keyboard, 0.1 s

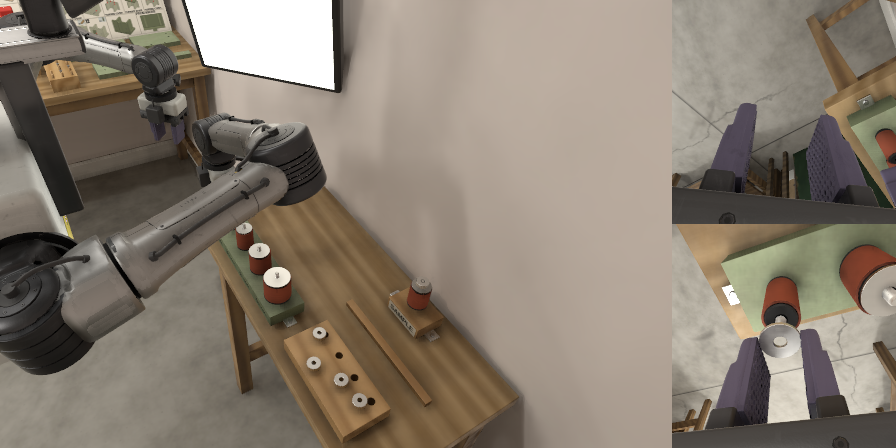R -216 721 855, 0 100 0, 42 0 -91, 26. L -366 653 1007, 0 100 0, 97 0 -24, 39. Base. Camera 842, 4 67 74, 100 -6 0

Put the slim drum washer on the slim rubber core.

R> f3 x8
